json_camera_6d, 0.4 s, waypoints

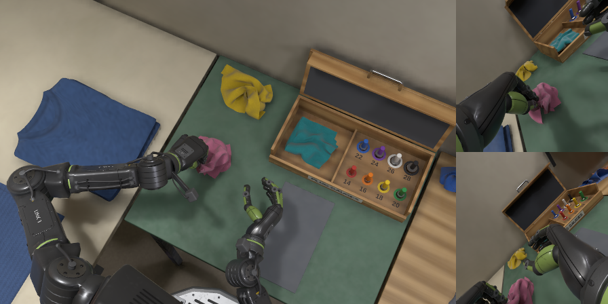R 72 86 1428, -31 -81 50, 95 -32 6, 31, tips 15 24 124, 21 70 125, 4 70 126, -13 70 121, -28 73 109. L -74 22 1525, 13 22 97, -63 77 -9, 0, tips 13 -40 125, 22 -49 125, 3 -50 125, -13 -47 122, -28 -49 109. Base. Camera 2371, -4 -35 -94
{"right": {"position": [0.072, 0.086, 1.428], "rotation": [-0.110, -0.494, -0.862, 0.945, -0.320, 0.062], "gripper": 0.031, "thumb": [0.015, 0.024, 0.124], "index": [0.021, 0.070, 0.125], "middle": [0.004, 0.070, 0.126], "ring": [-0.013, 0.070, 0.121], "little": [-0.028, 0.073, 0.109]}, "left": {"position": [-0.074, 0.022, 1.525], "rotation": [0.766, 0.596, -0.242, -0.630, 0.771, -0.093], "gripper": 0.000, "thumb": [0.013, -0.040, 0.125], "index": [0.022, -0.049, 0.125], "middle": [0.003, -0.050, 0.125], "ring": [-0.013, -0.047, 0.122], "little": [-0.028, -0.049, 0.109]}, "base": [0.000, 0.000, 0.000]}

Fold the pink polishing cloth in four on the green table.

{"right": {"position": [0.072, 0.086, 1.428], "rotation": [-0.110, -0.494, -0.863, 0.945, -0.320, 0.063], "gripper": 0.031, "thumb": [0.015, 0.023, 0.125], "index": [0.021, 0.070, 0.126], "middle": [0.004, 0.070, 0.126], "ring": [-0.013, 0.070, 0.122], "little": [-0.028, 0.074, 0.109]}, "left": {"position": [-0.073, 0.014, 1.507], "rotation": [0.788, 0.568, -0.238, -0.595, 0.801, -0.060], "gripper": 0.000, "thumb": [0.020, -0.079, 0.104], "index": [0.018, -0.027, 0.115], "middle": [0.005, -0.040, 0.120], "ring": [-0.013, -0.047, 0.122], "little": [-0.028, -0.050, 0.109]}, "base": [0.000, 0.000, 0.000]}
